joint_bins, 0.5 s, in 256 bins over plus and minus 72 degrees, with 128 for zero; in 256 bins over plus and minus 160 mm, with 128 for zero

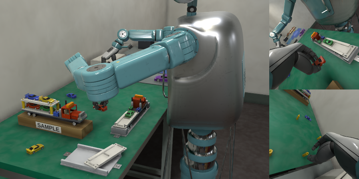R joints 72 49 -63 69 95 -59 -41, 607 -315 66, 0 0 -100, 64 77 0, 12, tips 15 28 125, 15 66 126, 6 43 74. L joints 78 62 -79 113 109 -66 -61, 398 199 88, 1 0 -100, 24 97 0, 21, tips 15 -27 124, 24 -63 126, 7 -64 125. Torso joints 264. Base. Camera -141 1202 589, 34 -87 -36, -93 -36 1

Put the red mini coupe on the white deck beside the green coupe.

128 128 128 128 128 128 128 32 128 128 128 128 128 128 128 128 128 131 118 124 134 134 94 83 17 128 128 128 128 128 128 128 128 128 128 128 128 128
